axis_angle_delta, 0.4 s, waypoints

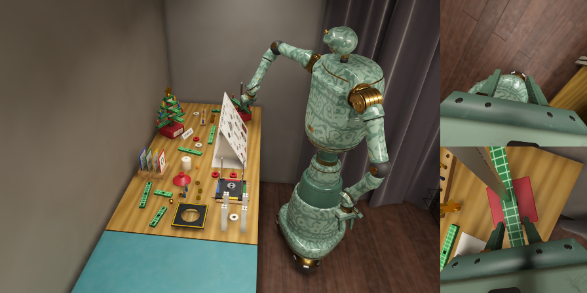R 341 -596 901, 12 -41 -91, -97 -26 -1, 40. L 26 338 580, -4 19 -98, 100 2 -4, 54. Base. Camera 985 1357 1954, -19 -80 -56, -97 23 0

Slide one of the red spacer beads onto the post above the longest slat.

right position: -1.8 1.3 15.1; rotation: -0.43 -0.35 -0.83 0.9
left position: 0.0 0.0 0.0
base: 0.0 0.0 0.0
